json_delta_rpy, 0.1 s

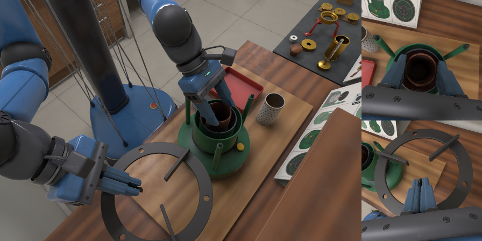R 641 -342 270, 56 37 -74, 56 -83 0, 6. L 655 -75 214, 62 1 -78, 2 -100 0, 57. Base. Camera 786 -357 681, -35 37 -86, 76 65 -3

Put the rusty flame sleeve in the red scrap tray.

{"right": {"grip": 0.00}, "left": {"position": {"x": -0.1, "y": -0.1, "z": 18.2}, "rotation": {"roll": 0.0, "pitch": 0.0, "yaw": 0.5}, "grip": 0.50}}
